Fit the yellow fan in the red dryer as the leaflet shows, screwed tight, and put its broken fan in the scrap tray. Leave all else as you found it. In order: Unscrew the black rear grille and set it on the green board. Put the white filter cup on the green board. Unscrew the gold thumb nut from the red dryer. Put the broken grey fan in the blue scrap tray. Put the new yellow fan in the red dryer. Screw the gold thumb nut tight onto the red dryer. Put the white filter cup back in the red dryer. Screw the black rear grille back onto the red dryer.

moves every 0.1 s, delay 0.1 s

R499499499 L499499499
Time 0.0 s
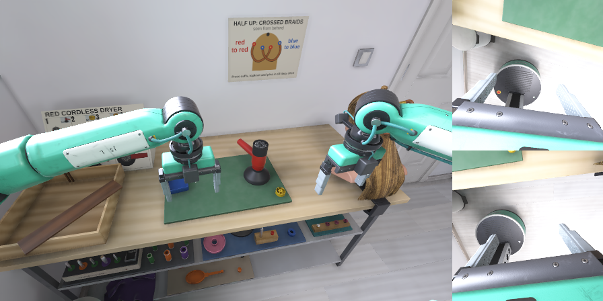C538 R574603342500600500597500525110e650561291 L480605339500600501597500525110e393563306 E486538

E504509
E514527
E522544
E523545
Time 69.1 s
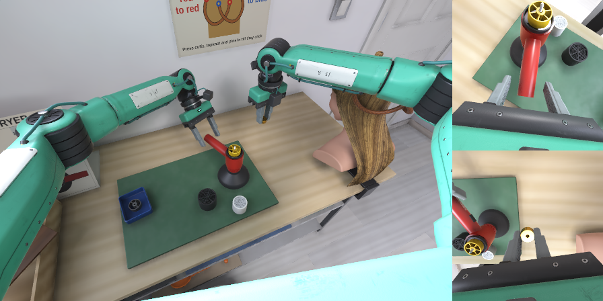C549 R530617384500600501582499558023e608557333 L488637378541582460431500427060e417575321 E491549

R462496459499476500500 L505510493
R465500462499478500500e481500509 L502505496
R470503467500481500500e482500508
R479507477500485501500e486502506
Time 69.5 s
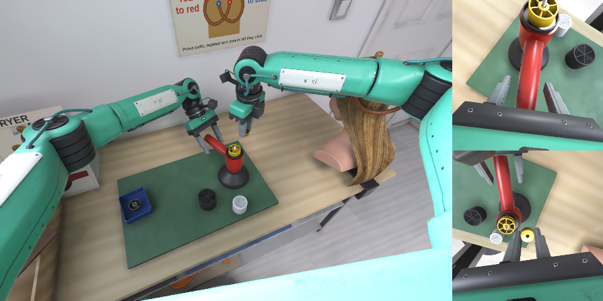C549 R514616367500600500557499582023e602557336 L491642376542582461431500427060e417578320 E491549

R488510487500490501500e492506503 L500499498500500500460
R495507494500495500500 L500498499500500500460
L500498499500500500460
L499499499500500500467
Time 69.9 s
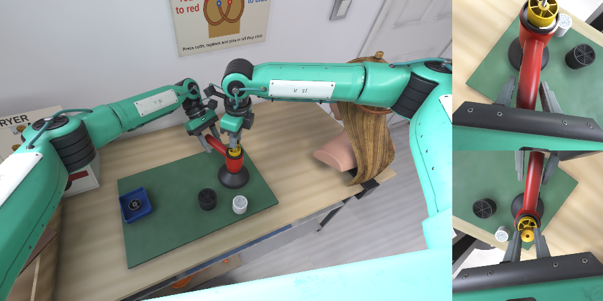C549 R508620360500600501542499591023e598558337 L491642376542582460431500427033e417578320 E491549

hold
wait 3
R499500499
R499501499499500500500
R499502499
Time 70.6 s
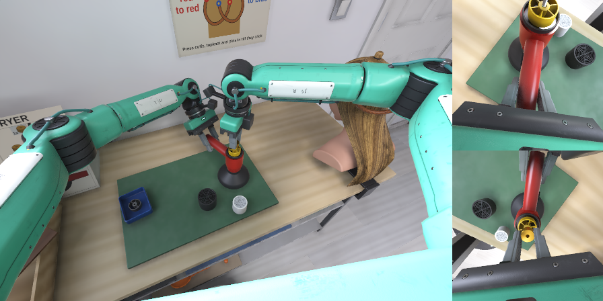C549 R508620360500600500543500591023e598558337 L491642376542582460431500427031e417578321 E491549

R500502499
R500503498
R499503498
R499503499
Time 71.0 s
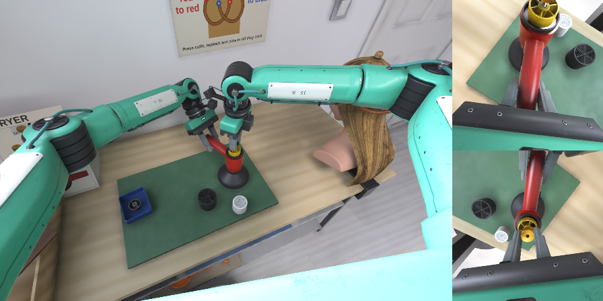C549 R508621360500600500542500591023e598559337 L491642376542582460431500427031e417578321 E491549

R499504499
R500504499
R500503499
R499502499
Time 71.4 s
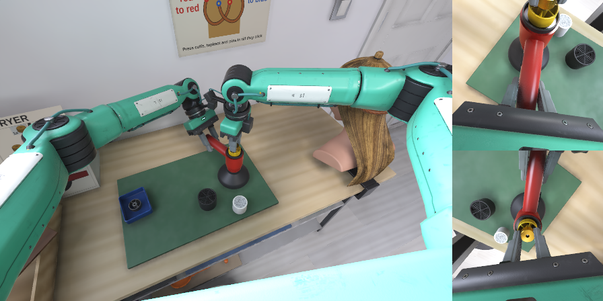C549 R508623360500600500542500591023e597560337 L491642376542582460431500427031e417578320 E491549

hold
hold
R499500499500525500492
R499500499500549500500
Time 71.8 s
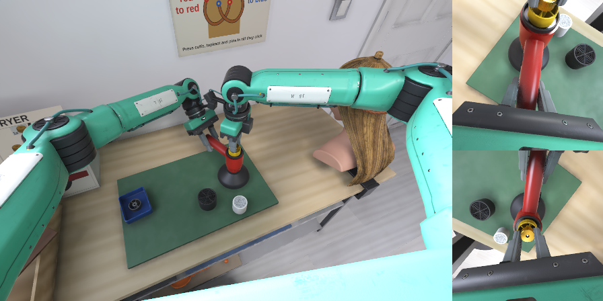C549 R508624360500600500546500589023e597560338 L491642376542582460432500427031e417578321 E491549

R500500499500558500500
R500500499500559500500
R500500499500560499500
R500500499500560499500e497501501
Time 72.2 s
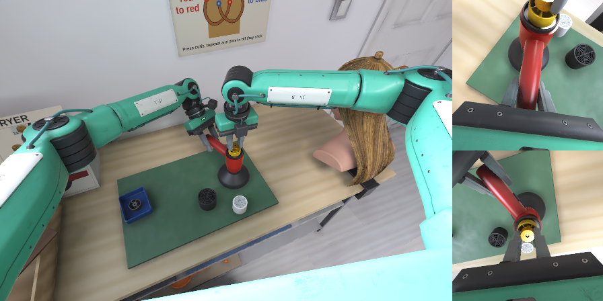C549 R508624360500600500597500523022e598561337 L491642376542582460432500427031e418578321 E491549

R500500499500560499500
R500500499500560499500
R500500499500559499500
R500500498499559499500
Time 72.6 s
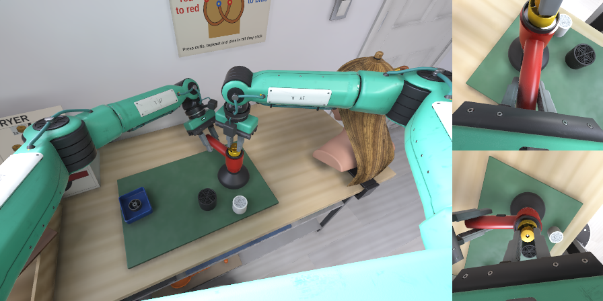C549 R508624360500600500578501438022e598562337 L491642376542582460432500427031e418578321 E491549

R500500498499559499500
R500500498500560499500e497501501
R500500498500558499500
R499500498499559500500
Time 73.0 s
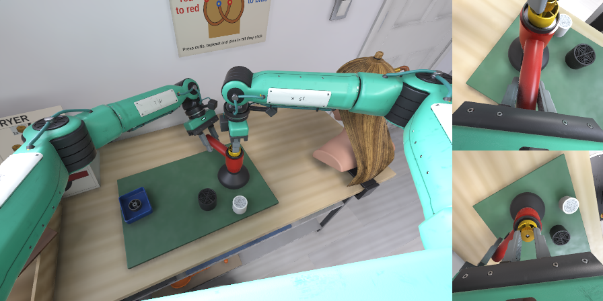C549 R508624360500600500502500400022e598563337 L491642376542582460432500427031e417578320 E491549

R499500499499559500500
R499500499499559499500
R500500498499559499500e497501501
R500500499500559500500
